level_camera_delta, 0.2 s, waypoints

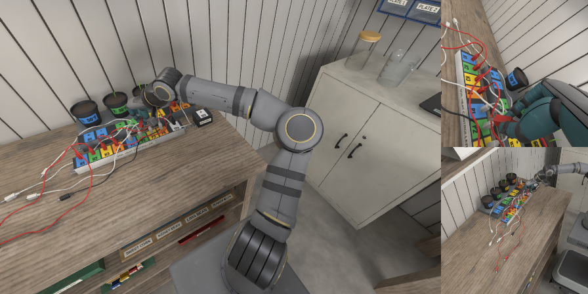R -256 417 481, -16 97 17, -92 -21 32, 2, tips 14 28 105, 14 46 106, 6 38 53. Base. Head -30 49. Camera 571, 0 75 66, 100 0 0

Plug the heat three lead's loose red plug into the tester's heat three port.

R495501573518488488498t502521492i503479490m500500500 B500500500
